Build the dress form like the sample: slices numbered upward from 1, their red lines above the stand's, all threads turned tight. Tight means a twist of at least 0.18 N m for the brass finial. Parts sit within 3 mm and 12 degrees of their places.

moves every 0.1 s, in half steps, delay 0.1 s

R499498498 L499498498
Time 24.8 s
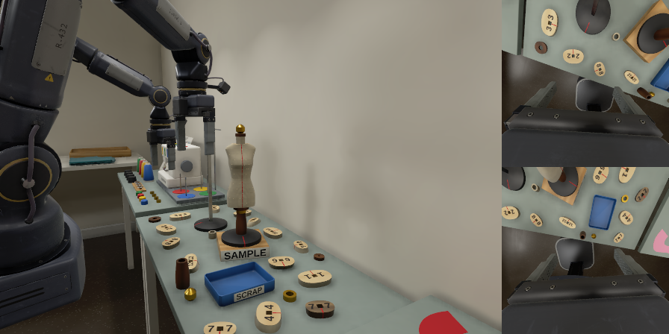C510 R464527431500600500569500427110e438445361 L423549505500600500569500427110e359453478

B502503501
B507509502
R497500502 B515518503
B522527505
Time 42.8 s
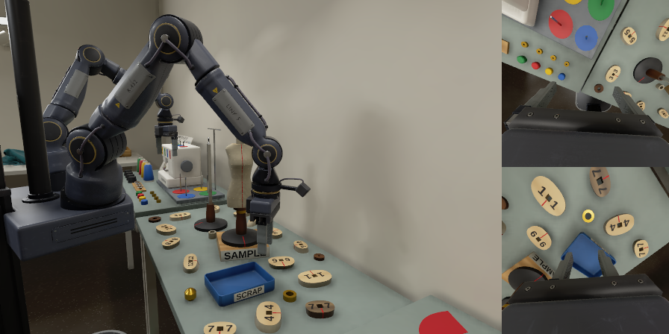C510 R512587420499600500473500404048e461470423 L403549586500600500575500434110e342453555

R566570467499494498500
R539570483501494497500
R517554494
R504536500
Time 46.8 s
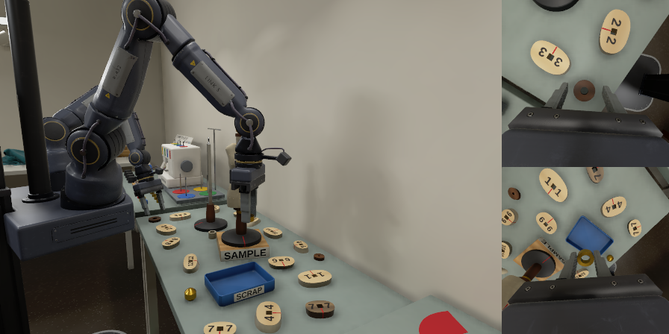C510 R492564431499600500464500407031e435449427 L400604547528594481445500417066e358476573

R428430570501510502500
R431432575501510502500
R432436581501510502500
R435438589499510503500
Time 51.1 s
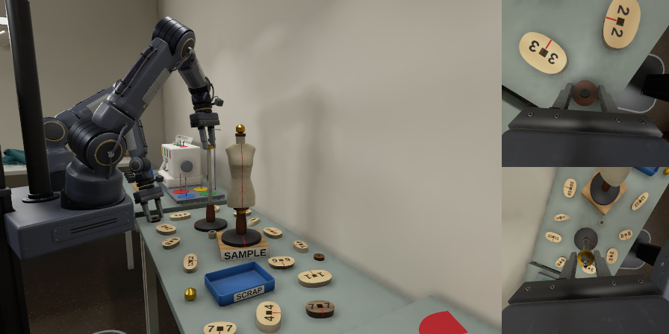C510 R459536533528594481445500417032e443456470 L400611547528594481445500417049e365481572

R501494497456500435500
R499494498464500445500e462526588
R499504498485500476500
R499520498505500509500
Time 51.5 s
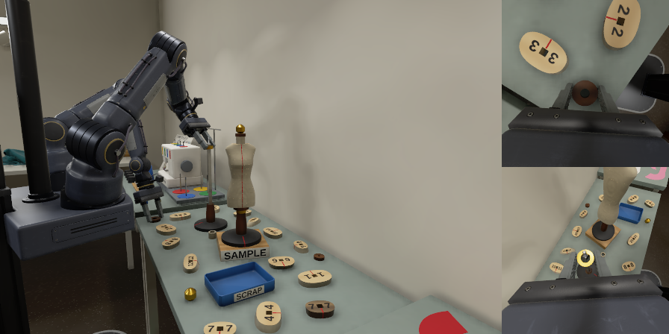C510 R459536533558571461444500417032e436459486 L399612548528594481445500417049e365481572

R499542498509500515500
R499566498
R499588498
R499602498
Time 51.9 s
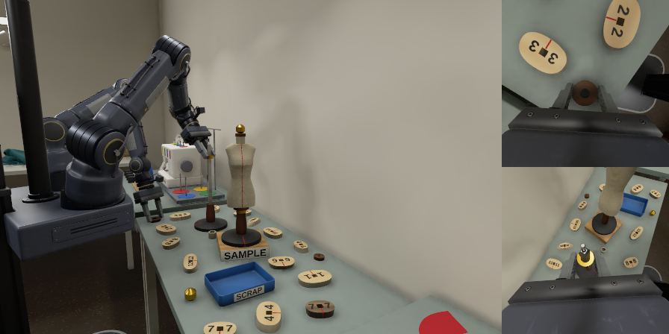C510 R459549533554576464444500417031e439463488 L399612547528594481445500417049e365481572

R496610498e519550547
R498606497e520556544
R499606498e515558545
R499606498e511562545
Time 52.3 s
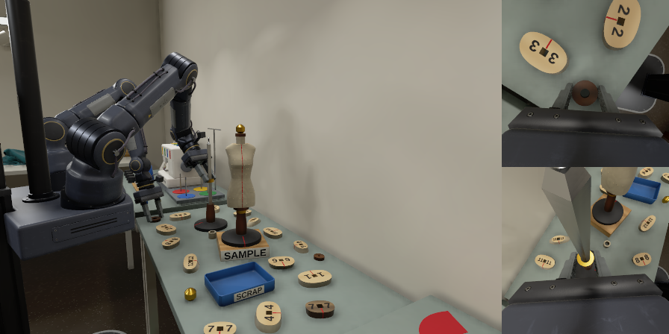C510 R459573533553576464444499417031e442475499 L399611547528594481445500417049e365481572

R499586498e507554538
R499566498e505542527
R499540498e503528517
R499522498
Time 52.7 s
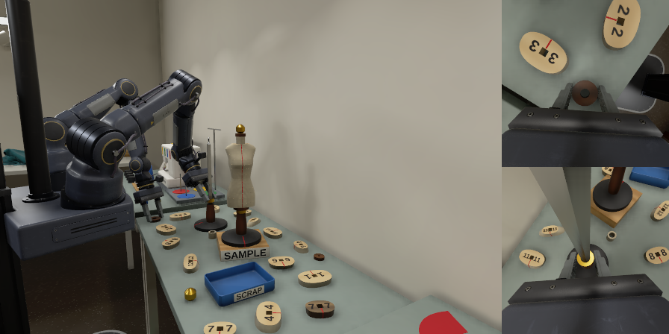C510 R459588533553576464444499417031e443484505 L399612547528594481445500417049e365481572

hold
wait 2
R499500498500500500516
R498498497
hold
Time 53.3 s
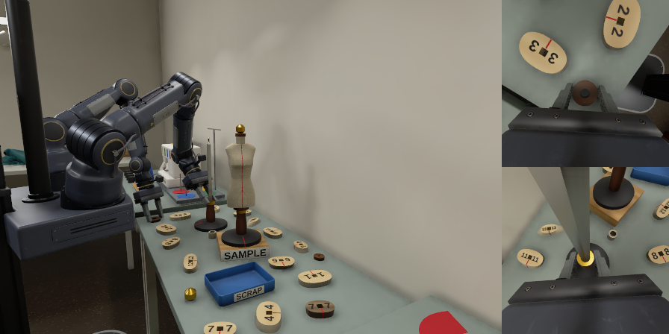C510 R459589533554576464444500417031e443485506 L400612547528594481445500417049e365481572

hold
R499498498
R497496499500500500531
R486486508
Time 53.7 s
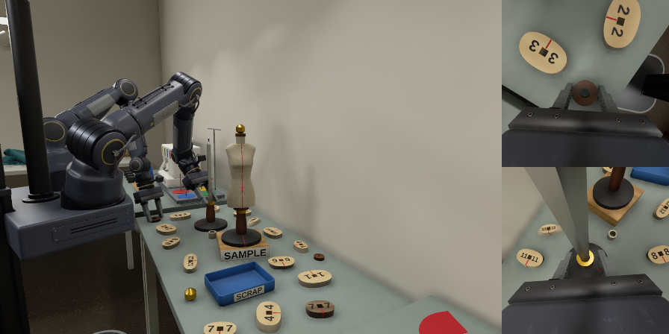C510 R459589533554576464444500417054e443484506 L400612547528594481445500417049e365481572

R474476516
R463466520
R458460516501500502500
R461464489503498505500
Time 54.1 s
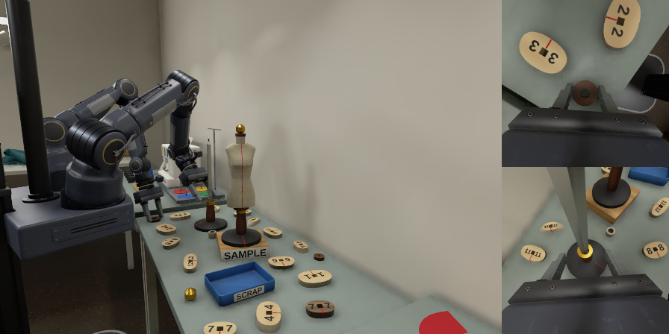C510 R453583536554576464444500417075e439481506 L399612547528594481445500417049e365481572

R469472453504498507500e510460463 L501496497
R481480418509496511500e525450438 L499480498
R487484393510492517500e533438415 L499460498
R493488380511492519500e535438399 L503442493
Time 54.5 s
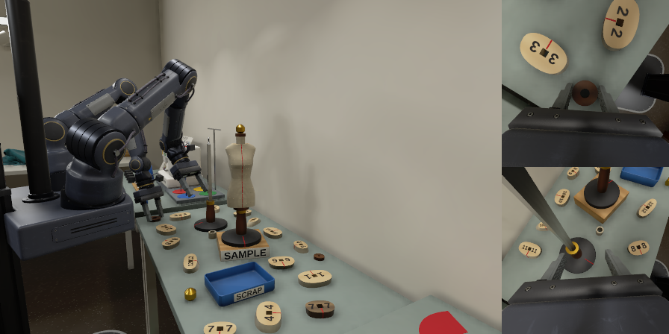C510 R448578524549581469447500415075e443470493 L399609548528594481445500417049e361478573

R499494386512494521500 L510432489
R504496387515502524500 L521414488500498500500
R508496383516512526500 L532394483499494498500
R512498385516518526500 L540386478499492498500
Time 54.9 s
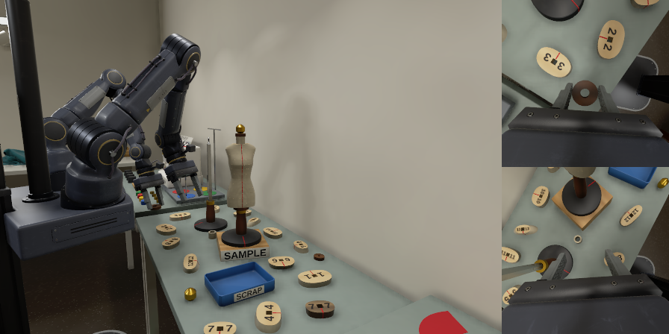C510 R448577500536591479448501414075e448458468 L403592546529594482446500416049e348468571

R518498386516524526500 L545386478499492498500
R524498392516528523500 L548390478499490498500
R527500395518532522500 L550390479499490498500
R532500399519538519500 L555392478499490498500
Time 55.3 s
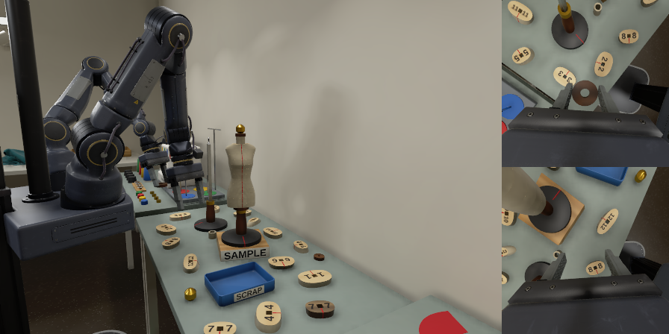C510 R453576476515598487433500425075e444451441 L413568541531594483452500412049e338458564

R539500402518542515500 L559394478499490498500
R545500405519546512500 L560398480500490500500
R552500408518550510500 L563400481500492500500e515492482
R560502414514554508500 L569404479500494500500
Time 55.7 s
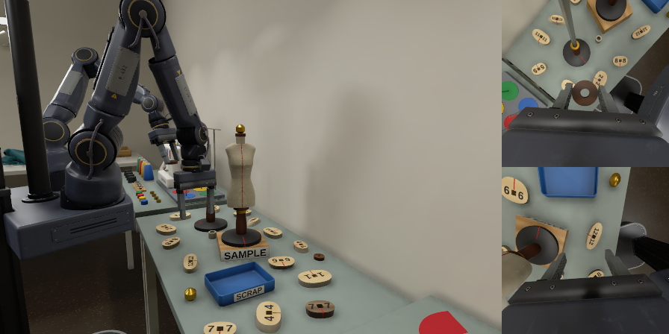C510 R462577455501600499412500452075e436449427 L426545537532594486459500409049e339454558

R566504420512558504500 L576408482500494500500
R574506425511562503500 L586414483500494500500
R578506432508562502500 L589428486501496502500
R586508441506564499500e536528478 L590452490501496502500
